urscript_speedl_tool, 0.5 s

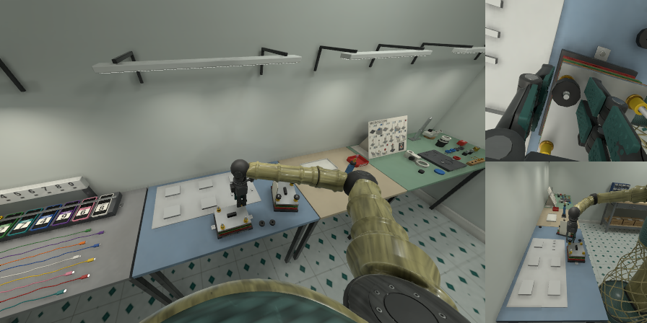R -13 719 543, -1 100 0, 29 1 -96, 39. Base. Camera 831, 0 64 77, 100 0 0

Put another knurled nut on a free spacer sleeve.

speedl(in_tool([0.007, 0.004, -0.033, 0.00, 0.00, -0.14]), a=5)
rq_move(164)
set_base([0.000, 0.000, 0.000])
